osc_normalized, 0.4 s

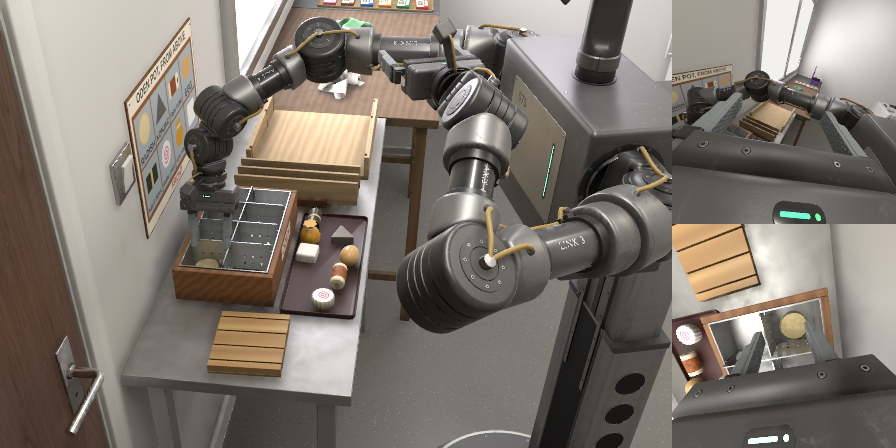R 683 -240 128, 7 25 -97, 96 -26 0, 56. L 323 -51 596, 9 -99 -7, -100 -9 -2, 110. Base. Camera 633 1022 1068, -13 -80 -58, -99 16 1

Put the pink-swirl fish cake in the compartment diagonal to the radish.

[-0.531, 0.207, 0.064, 0.000, 0.000, 0.000, -0.03, 0.000, 0.000, 0.000, 0.000, 0.000, 0.000, -1.00, 0.000, 0.000, 0.000]
